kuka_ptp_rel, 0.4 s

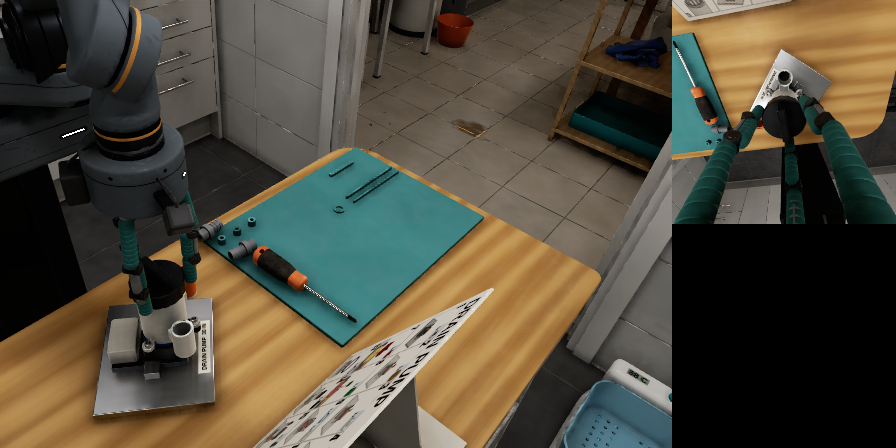R joints -45 58 15 131 -10 39 121, 432 51 153, 0 0 -100, 58 -82 0, 64. Torso joints 777. Base. Camera 880 -180 672, -47 60 -65, 74 67 8

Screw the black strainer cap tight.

PTP_REL {A1 -2.62, A2 3.21, A3 1.02, A4 -1.60, A5 -0.34, A6 0.73, A7 25.03}
GRIP(56.9)
